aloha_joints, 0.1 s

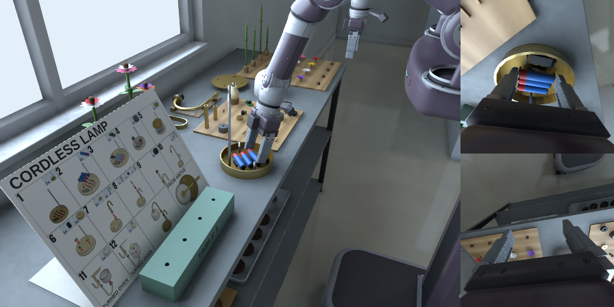R joints 39 25 31 100 0 24 -39, 339 -414 988, 0 0 -100, 0 100 0, 94. L joints -9 53 41 66 -46 18 100, 497 165 834, 15 20 -97, -74 68 3, 71. Torso joints 819. Base. Camera 185 1018 1421, 35 -76 -55, -91 -42 0
[-0.166, 0.918, 0.722, 1.154, -0.801, 0.317, 1.752, 0.75, 0.678, 0.429, 0.547, 1.754, 0.001, 0.411, -0.678, 1.00, 0.819, 0.000, 0.000, 0.000]

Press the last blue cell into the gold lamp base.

[-0.163, 0.925, 0.719, 1.149, -0.801, 0.315, 1.749, 0.84, 0.676, 0.431, 0.546, 1.752, -0.001, 0.413, -0.675, 1.00, 0.819, 0.000, 0.000, 0.000]
